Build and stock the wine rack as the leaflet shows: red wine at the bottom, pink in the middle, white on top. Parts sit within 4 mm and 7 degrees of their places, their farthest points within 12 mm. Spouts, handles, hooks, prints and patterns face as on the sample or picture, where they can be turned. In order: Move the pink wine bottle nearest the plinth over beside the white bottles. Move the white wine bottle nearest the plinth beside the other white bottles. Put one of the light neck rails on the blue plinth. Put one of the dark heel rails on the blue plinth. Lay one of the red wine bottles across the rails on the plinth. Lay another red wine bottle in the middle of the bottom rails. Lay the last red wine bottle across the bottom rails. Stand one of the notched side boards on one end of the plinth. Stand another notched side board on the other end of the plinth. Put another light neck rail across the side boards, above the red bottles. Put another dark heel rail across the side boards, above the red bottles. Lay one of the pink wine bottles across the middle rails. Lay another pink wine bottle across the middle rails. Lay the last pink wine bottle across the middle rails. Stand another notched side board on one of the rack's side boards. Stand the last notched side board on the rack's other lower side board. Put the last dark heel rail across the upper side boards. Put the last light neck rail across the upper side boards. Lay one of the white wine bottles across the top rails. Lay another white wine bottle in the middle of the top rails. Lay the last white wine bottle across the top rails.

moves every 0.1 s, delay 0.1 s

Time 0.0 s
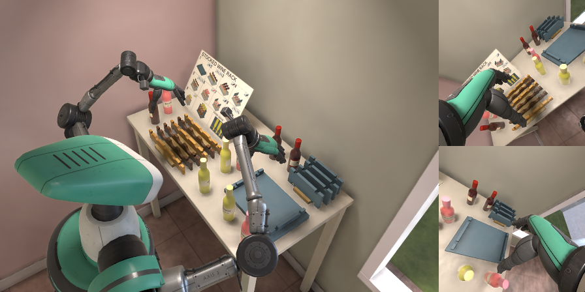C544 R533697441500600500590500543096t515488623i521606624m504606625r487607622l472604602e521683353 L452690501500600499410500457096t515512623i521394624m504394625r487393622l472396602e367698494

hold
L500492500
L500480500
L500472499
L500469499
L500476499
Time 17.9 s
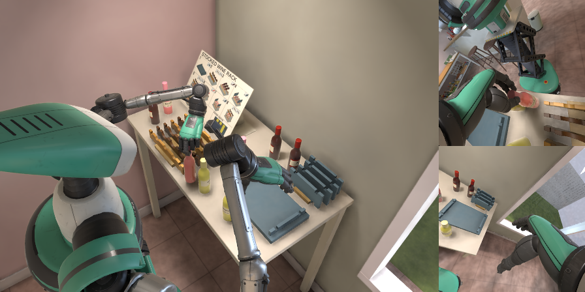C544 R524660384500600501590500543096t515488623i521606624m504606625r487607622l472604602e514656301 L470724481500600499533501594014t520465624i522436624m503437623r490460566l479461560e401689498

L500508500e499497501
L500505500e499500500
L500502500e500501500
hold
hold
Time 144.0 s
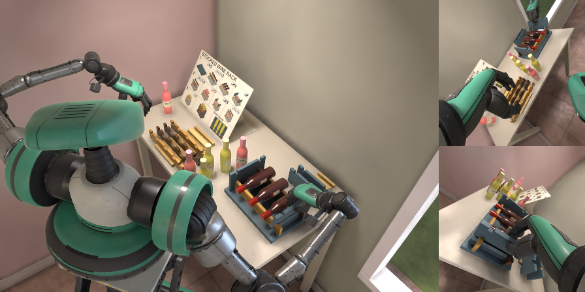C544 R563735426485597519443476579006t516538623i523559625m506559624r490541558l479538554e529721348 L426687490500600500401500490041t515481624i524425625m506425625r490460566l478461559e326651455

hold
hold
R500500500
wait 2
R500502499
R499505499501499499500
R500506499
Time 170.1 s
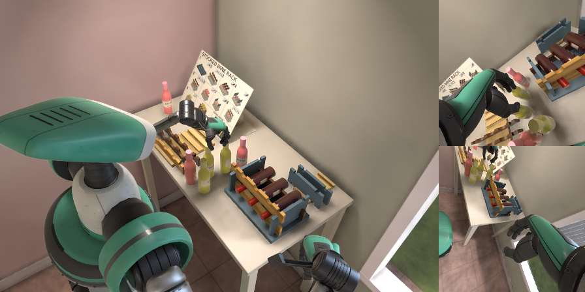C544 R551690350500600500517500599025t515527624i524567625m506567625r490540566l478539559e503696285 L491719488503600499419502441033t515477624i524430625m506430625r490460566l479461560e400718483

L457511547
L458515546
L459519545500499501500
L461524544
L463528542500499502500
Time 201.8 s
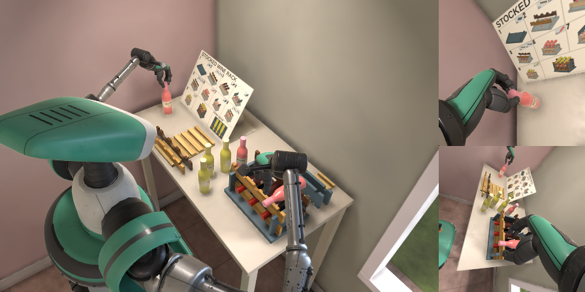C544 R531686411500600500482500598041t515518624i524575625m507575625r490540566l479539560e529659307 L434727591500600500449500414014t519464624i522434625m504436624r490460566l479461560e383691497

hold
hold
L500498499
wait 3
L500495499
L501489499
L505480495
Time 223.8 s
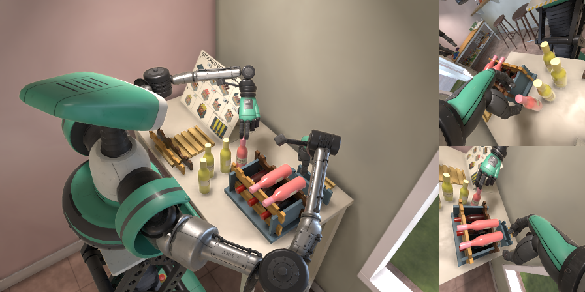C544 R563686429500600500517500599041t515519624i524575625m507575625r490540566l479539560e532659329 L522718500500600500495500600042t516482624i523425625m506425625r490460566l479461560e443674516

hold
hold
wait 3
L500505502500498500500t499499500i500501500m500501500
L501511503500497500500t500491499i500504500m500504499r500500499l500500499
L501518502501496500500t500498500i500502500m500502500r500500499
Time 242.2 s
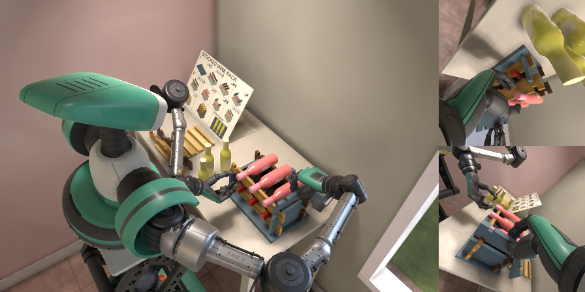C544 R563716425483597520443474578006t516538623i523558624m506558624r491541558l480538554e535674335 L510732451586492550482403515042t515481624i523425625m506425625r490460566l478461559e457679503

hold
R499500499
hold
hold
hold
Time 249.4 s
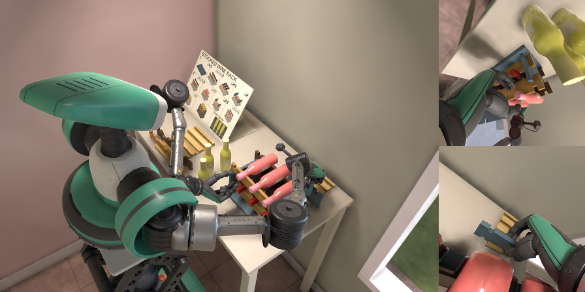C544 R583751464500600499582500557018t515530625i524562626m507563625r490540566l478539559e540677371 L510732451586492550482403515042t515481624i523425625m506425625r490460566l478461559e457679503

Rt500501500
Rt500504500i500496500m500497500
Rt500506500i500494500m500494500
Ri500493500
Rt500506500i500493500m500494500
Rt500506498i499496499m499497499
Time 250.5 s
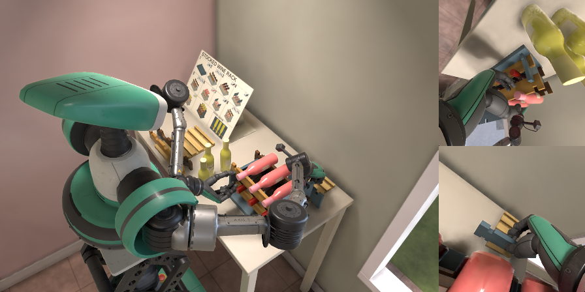C544 R583751464500600499582500557005t515537624i524557626m506557625r490540563l479539556e540677371 L510732451586492550482403515042t515481624i523425625m506425625r490460566l478461559e457679503

Rl500500498
Rr500500497l500500498
hold
Rr500501497l501501498
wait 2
R499498499r500501498l500501498
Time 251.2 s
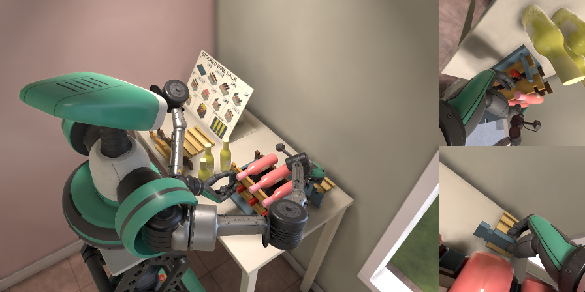C544 R583751464500600500582500557005t515537624i525557626m506557625r490541558l479540553e540677371 L510732451586492550482403515042t515481624i523425625m506425625r490460566l478461559e457679503

hold
hold
hold
Rt504527488r500501499l501498502
hold
hold
Rl501498502
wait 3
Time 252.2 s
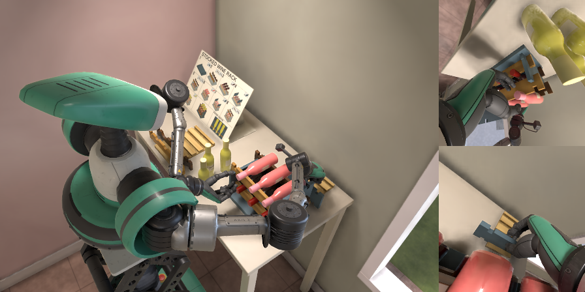C544 R583750463500600500582500557005t515537624i525557626m506557625r490542556l479538554e540677371 L510732451586492550482403515042t515481624i523425625m506425625r490460566l478461559e457679503

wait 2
R500496500 L499489501500499501500
R500491500 L498477502499497502500
R500479500e502488497 L498458504497494503500
R500467500e502482495 L497445506496492505500
R499453500500499500500 L495437511494488508500
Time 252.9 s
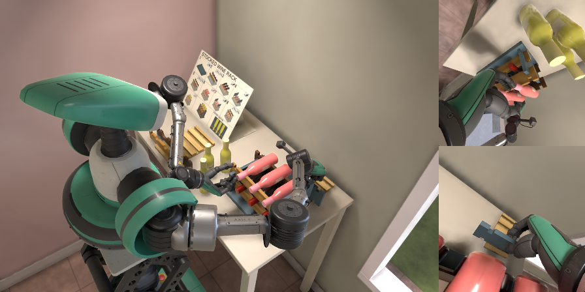C544 R583743463500600500582500557005t515537624i525557626m506557625r490542556l479538554e541673370 L509717452583498556486403517042t515481624i523425625m506425625r490460566l478461559e456673506

R498444500500496500500 L493435515492484511500e495462505
R496441500501491499500 L491439521490479513500e492445506
R493441501501486499500e501488491 L490442526487475515500e484436505
R487444501501481498500e499481485 L489451530483472515500e475443507
R481447502502478498500e498479485 L489459532481470515500e470453509
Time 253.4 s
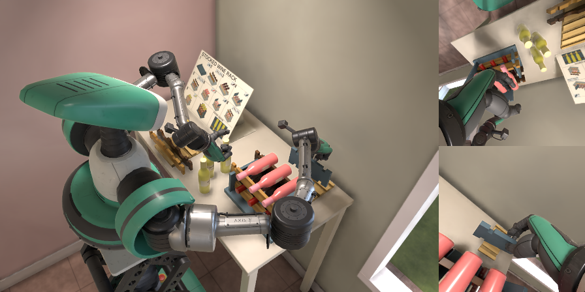C544 R580714464502600501570498572005t515537624i525557626m506557625r490542556l479538554e541663363 L504689464555528579499406534042t515481624i523425625m506425625r490460566l478461559e449649509

R472452504503475498500e498484485 L488470533479470513500e468464508
R465456506503473499500e498491488 L490476533477470511500e469478511
R458465507503472499500e499495490 L491484532476470508500e473496515
R454473508504472499500e499498493 L491490531475470506500e476509517
R451483509504471499500 L492495529475471503500e474515519
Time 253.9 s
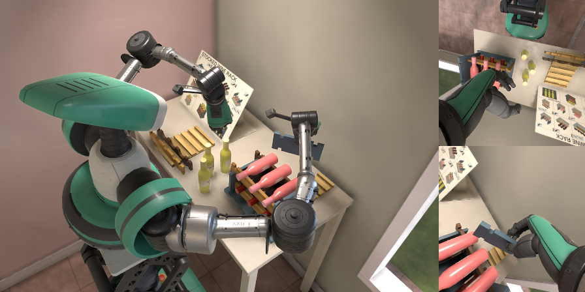C544 R562694467503600508530491595005t515537624i525557626m506557625r490542556l479538554e540658357 L496679480504567574488426567042t515481624i523425625m506425625r490460566l478461559e434641516

R450492508504471500500 L492499528474471500500e471518519
R451501508504471501500 L492501525474471496500e466520519
R453511508504471501500 L492505523475470494500
R458520507504471501500 L493507520477471490500
R464528506503471502500 L494510517478471487500
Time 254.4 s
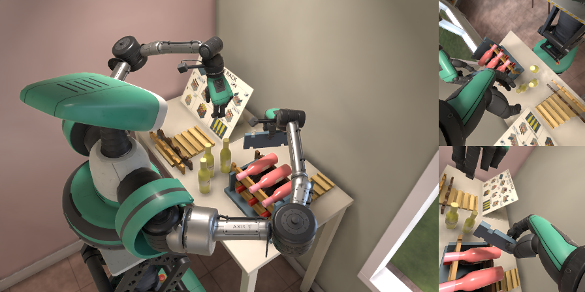C544 R538696471497599515479484597005t515537624i525557626m506557625r490542556l479538554e541664358 L492682491482593533445463575042t515481624i523425625m506425625r490460566l478461559e416651525

R472534505503472502500 L494511513480472485500
R480536504503475502500 L495512510482474484500
R488531502503481502500 L496509506487479487500
R494522501502487501500 L497506503491486491500
R498511500501493500500e499505504 L499503501496493495500
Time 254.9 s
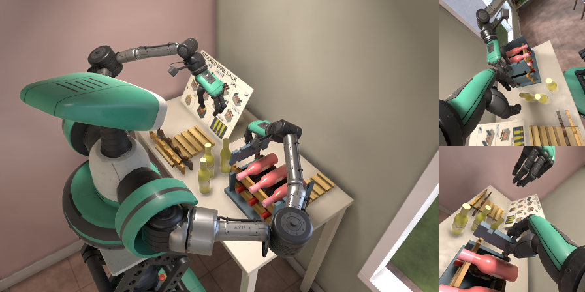C544 R528712473488598517444479580005t515537624i525557626m506557625r490542556l479538554e540676365 L490687495499600500414499550042t515481624i523425625m506425625r490460566l478461559e393661527

Re500499502
hold
hold
hold
R501501500500501501500
R502503501500502502500
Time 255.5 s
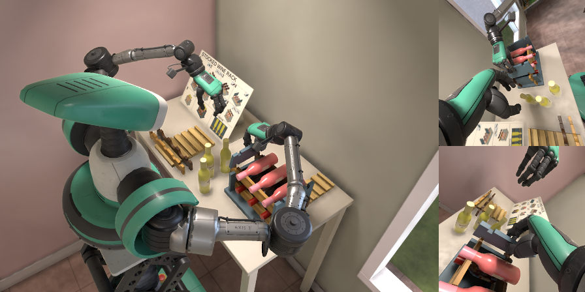C544 R528712473487598517444479580005t515537624i525557626m506557625r490542556l479538554e540676365 L490687495500600500413500550042t515481624i523425625m506425625r490460566l478461559e392661526

R502505502500503503500
R502504502500503502500
R501504501500502501500
R500503500
R500502500
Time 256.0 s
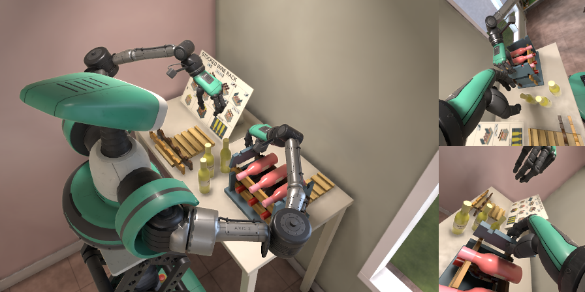C544 R529715474485597517447477582005t515537624i525557626m506557625r490542556l479538554e540677365 L490687495500600500413500550042t515481624i523425625m506425625r490460566l478461559e392661526

R501500501
R500501500501500499500
R499501499502500498500
R498502498
R498501498501500499500
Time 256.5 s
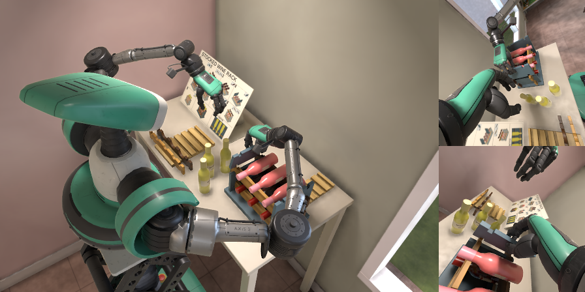C544 R529716474487597519447477582005t515537624i525557626m506557625r490542556l479538554e540678364 L490687495500600500413500550042t515481624i523425625m506425625r490460566l478461559e392661526

R499501499500500499500
hold
R500500500
hold
hold
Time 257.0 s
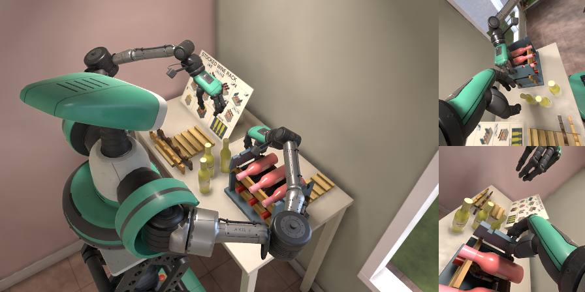C544 R529716474488597519447477582005t515537624i525557626m506557625r490542556l479538554e540678364 L490687495500600500413500550042t515481624i523425625m506425625r490460566l478461559e392661526

R500502500
R499504500
R500505500500499500500
R500505499
R500503499498500498500
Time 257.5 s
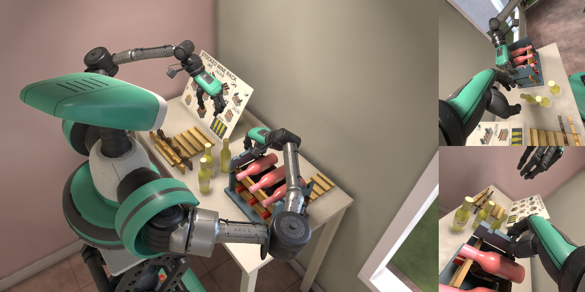C544 R529718474488597519446477581005t515537624i525557626m506557625r490542556l479538554e540679364 L490687495500600500413500550042t515481624i523425625m506425625r490460566l478461559e392661526

R500501499497500497500
R500500499497500497500
R500501499497500498500
hold
R500501500
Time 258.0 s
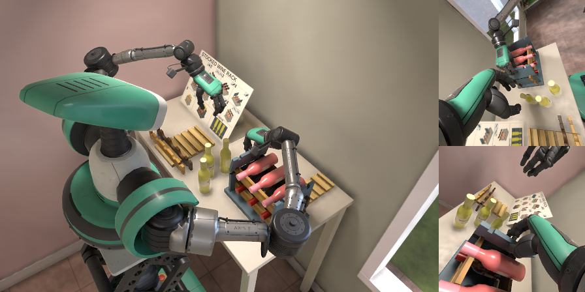C544 R529719473491599515446483582006t515536624i525557626m506557625r490542556l479538554e540677365 L490687495500600500413500550042t515481624i523425625m506425625r490460566l478461559e392661526

R500502500500500500500
R499502500
hold
hold
hold
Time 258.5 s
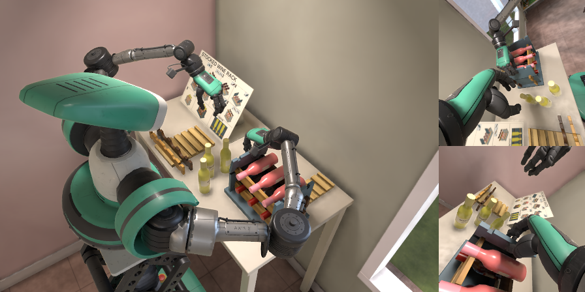C544 R529719473491599515446483582006t515536624i525557626m506557625r490542556l479538554e540678365 L490687495500600500413500550042t515481624i523425625m506425625r490460566l478461559e392661526

hold
R500499500501500500500
hold
R500500499501500500500
hold
R500500500500500501500
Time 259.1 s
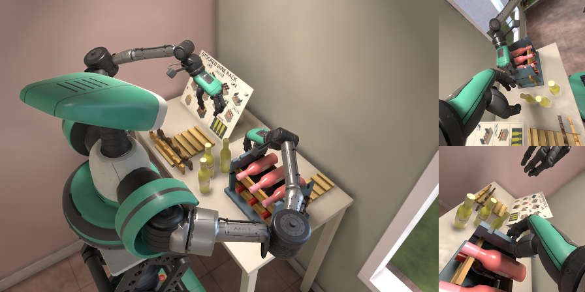C544 R529719473491598516446482582006t515536624i525557626m506557625r490542556l479538554e540678365 L490687495500600500413500550042t515481624i523425625m506425625r490460566l478461559e392661526

R501500501499500502500
R501502501
R501503500
R501504501499500499500
R500505501498500499500
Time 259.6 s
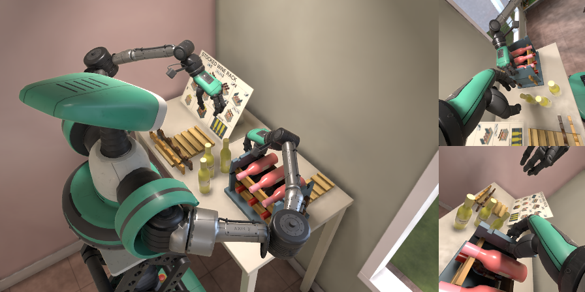C544 R529720474490598515446482582005t516536624i525556626m506557625r490542556l479538554e540678366 L490687494500600500413500550042t515481624i523425625m506425625r490460566l478461559e392661526

R500505501498500499500
hold
hold
R500503502494500498500e501491509
R499501504490500497500
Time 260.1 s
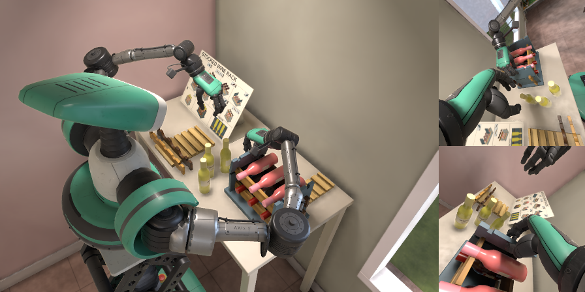C544 R529720474492599510445487583006t515536624i525556626m506557625r490542556l479538554e540677367 L490687494500600500413500550042t515481624i523425625m506425625r490460566l478461559e392661526

R498503506489500495500
R497505507490500494500
R496507505491500495500
R497506504493500495500
hold
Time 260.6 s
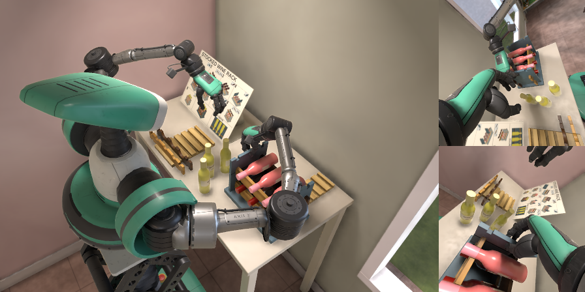C544 R527721476499600496445503583006t515536625i525556626m506557625r490542556l479538554e540672376 L490687494500600500413500550042t515481624i523425625m506425625r490460566l478461559e392661526

hold
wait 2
R500501499t503521492i497489496m499491496
R499500499t501507498i499496499m500497499
R499499499t500499500i500501500m500501500
Rt500499500i500501500m500501500
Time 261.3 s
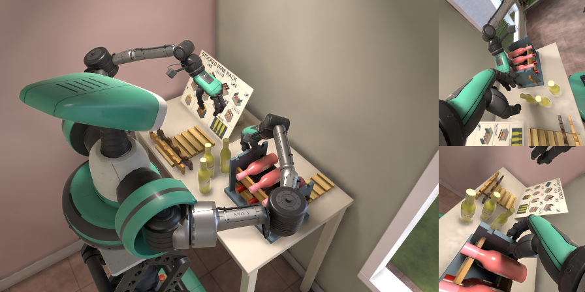C544 R527721476501600495445505583007t515535625i525557626m506557625r490542556l479538554e540671377 L490687495500600500413500550042t515481624i523425625m506425625r490460566l478461559e392661526

Rt500499500i500502500m500502500
Rt500498500i500502500m500502500
Rt500495500i500507500m500506500r500499501l500500501
Rt500492500i499509500m500509500r500497503l500500503
Rt500494500m500507500r500499506
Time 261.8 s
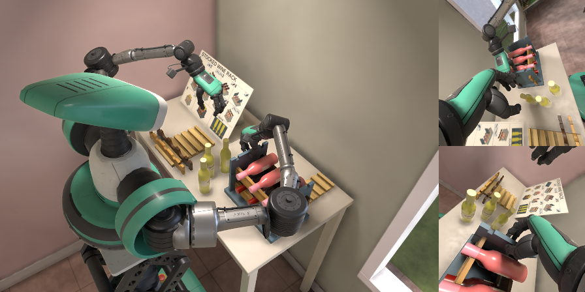C544 R527721476500600495445505583019t515529625i525564626m506564625r490541557l479538555e540671377 L490687495500600500413500550042t515481624i523425625m506425625r490460566l478461559e392661526

R500500500r500499505
Rl500500501
Rr500500502l500500501
Rr500500502e500499500 Le502508501
Rl500501501 Le506515501
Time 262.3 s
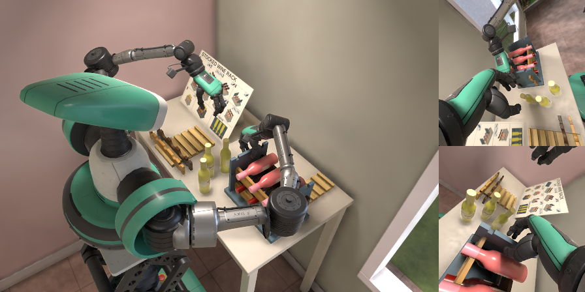C544 R527721476500600495445505583027t515526625i524568626m506567625r490540563l479538557e540671377 L490687495500600500413500550042t515481624i523425625m506425625r490460566l478461559e392662527

Rr500500502 Le506520502
Rr500500502l500501501 Le509520501
Le509523501
Rl500501501 Le510523500
L499501500e512526499
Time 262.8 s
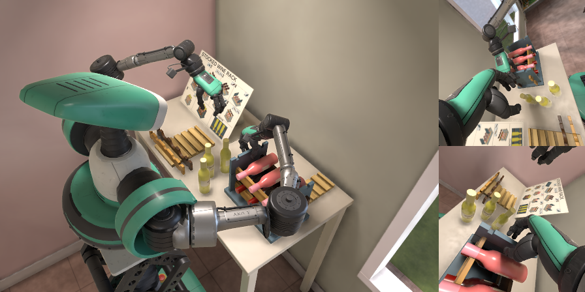C544 R527721476501600495445505583027t515526625i524568626m506567625r490540565l478539559e540671377 L490687495500600500413500550042t515481624i523425625m506425625r490460566l478461559e397673527

Le513527498
Le516529496
Le519531494
Le523534491
Le525534489
